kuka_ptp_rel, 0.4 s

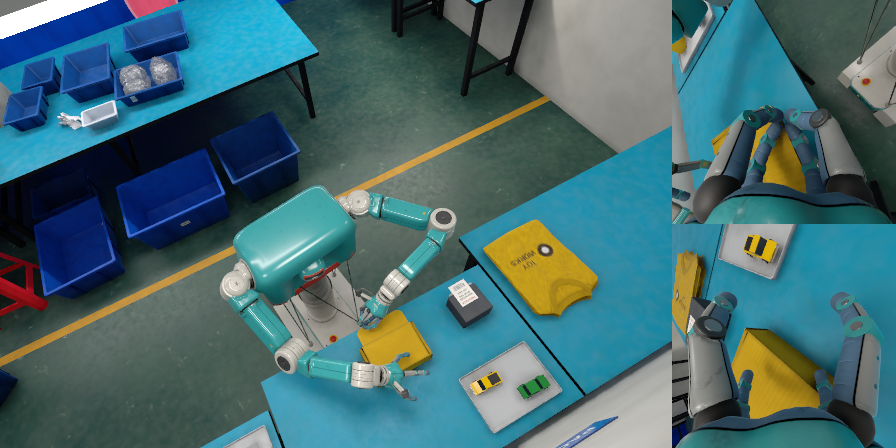R joints 72 8 -18 63 53 -78 164, 636 42 106, 31 64 -70, -41 -57 -71, 122, tips 0 -68 123, 68 0 123, 0 67 123, -68 0 123. L joints 78 56 -65 120 -81 48 -106, 398 28 96, 0 -71 -71, -100 3 -3, 9, tips 0 11 123, 10 0 123, 0 -12 123, -11 0 123. Torso joints 317. Base. Camera 819 -186 1522, -49 22 -84, 57 81 -12

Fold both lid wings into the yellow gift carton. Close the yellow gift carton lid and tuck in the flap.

R: PTP_REL {A1 -0.11, A2 0.11, A3 0.05, A4 0.25, A5 0.03, A6 -0.13, A7 0.04}
R: GRIP(122.3)
L: PTP_REL {A1 -0.59, A2 0.62, A3 -0.05, A4 2.03, A5 -9.33, A6 -2.63, A7 -7.78}
L: GRIP(8.7)
L: SET_middle({middle_x 0.0, middle_y 1.4, middle_z -0.3})
